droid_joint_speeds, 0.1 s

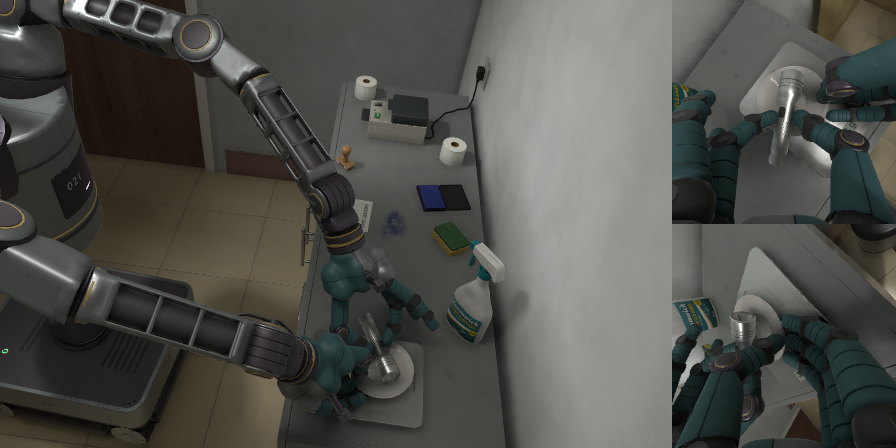R joints 43 74 44 59 140 -37 -52, 955 -356 49, 43 38 -82, -62 -54 -57, 0, tips 0 -14 231, 37 8 234, 0 13 234, -37 10 233. L joints -6 90 33 42 121 -33 -102, 995 -260 79, 42 -37 -83, -77 -63 -11, 23, tips 0 29 231, 37 -125 232, 0 -22 234, -37 -125 232. Torso joints 237. Camera 950 -973 1157, -7 69 -72, 98 17 7

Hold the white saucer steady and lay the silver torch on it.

[0.00, 0.00, 0.00, 0.00, 0.00, 0.00, 0.00, 1.00, 0.000, 0.000, 0.000, 0.000, 0.000, 0.000, 0.000, 0.000, 0.000, 0.000, 0.000, 0.000, -0.01, 0.03, 0.00, -0.02, -0.01, 0.01, 0.00, 0.96, 0.000, 0.000, 0.000, 0.000, 0.000, 0.000, 0.000, 0.000, 0.000, 0.000, 0.000, 0.000, 0.000]
